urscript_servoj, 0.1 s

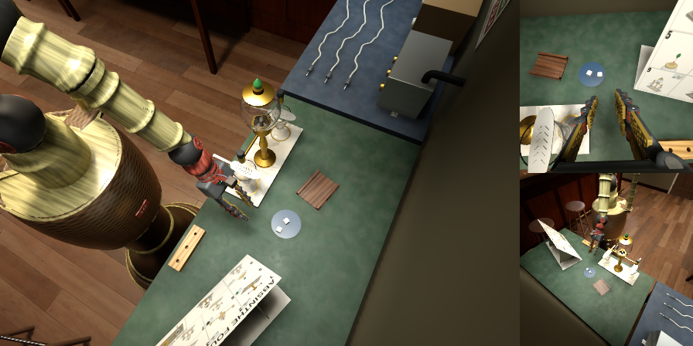R joints -21 -18 87 86 -100 13 -56, 504 118 986, 48 -5 -87, -10 -100 1, 36. Torso joints 406. Base. Camera 727 -134 1862, -23 39 -89, 92 40 -6
servoj([-0.3711, -0.3179, 1.5268, 1.5096, -1.7448, 0.2296, -0.9779])
rq_move(186)
set_torso([0.406])
set_base([0.000, 0.000, 0.0000])

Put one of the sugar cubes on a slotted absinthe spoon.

servoj([-0.3538, -0.2094, 1.6113, 1.3159, -2.0108, 0.2757, -0.7355])
set_torso([0.403])
set_base([0.000, 0.000, -0.0001])
